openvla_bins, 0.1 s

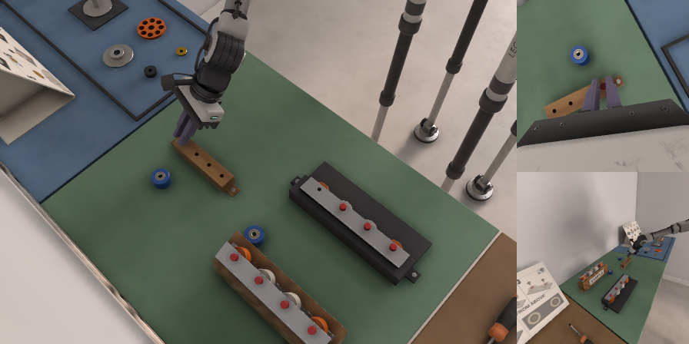R -166 -78 1128, -46 67 58, -52 -73 44, 12. Base. Camera 986, -4 -51 -86

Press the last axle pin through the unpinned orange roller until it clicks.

128 123 120 128 128 128 0 128 128 128
